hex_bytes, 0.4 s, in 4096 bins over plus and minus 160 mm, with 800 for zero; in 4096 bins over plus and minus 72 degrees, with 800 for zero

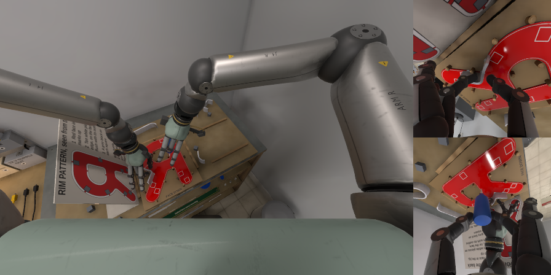R -143 462 297, -44 90 -1, 0 -2 -100, 28, tips 0 -24 144, 23 84 143, 0 23 146, -23 77 145. L -262 602 243, 11 98 -17, 20 14 97, 15, tips 0 17 144, 23 -87 141, 0 -16 146, -23 -90 139. Base. Head 0 55. Camera 672, 0 82 57, 100 0 0

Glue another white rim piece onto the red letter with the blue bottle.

7A17FA85B800800800E468008008008008008008008008008008008008327B43E07AF8257DFDA58007F48008007AE7C080080080080078D799800800800800800
